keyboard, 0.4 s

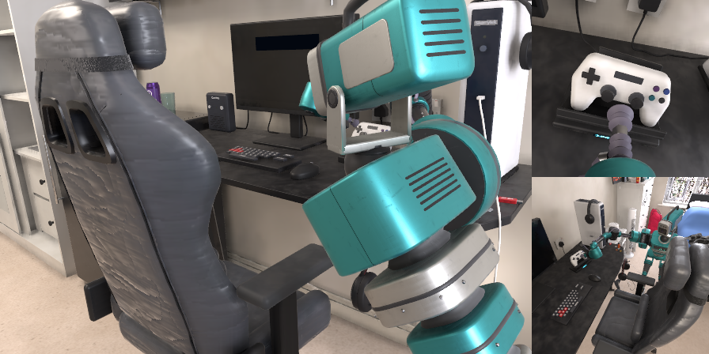R 251 265 1333, 71 47 52, 70 -44 -56, 40. Camera 1203, -2 30 95, 100 6 0

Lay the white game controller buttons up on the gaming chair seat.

> d7 f3 w1 e1
